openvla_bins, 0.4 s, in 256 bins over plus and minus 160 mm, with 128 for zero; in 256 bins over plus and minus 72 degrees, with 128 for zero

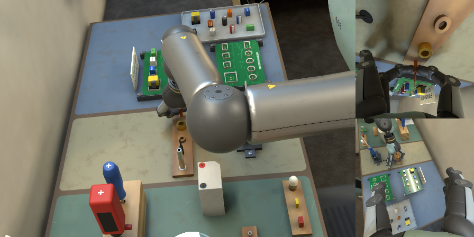R -37 -418 1176, -22 98 4, -96 -22 14, 126, tips 0 -75 145, 23 74 147, 0 74 147, -23 74 147. L 9 -18 1195, 1 41 91, -94 32 -13, 3, tips 0 13 128, 23 -93 137, 0 -8 130, -23 -92 138. Camera 1692, -13 -68 -72

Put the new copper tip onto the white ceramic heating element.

128 128 128 128 128 128 255 128 128 128 128 128 128 128 128 128 128 128 128 128 125 125 128 128 128 0 128 127 128 128 130 130 128 129 128 128 131 130
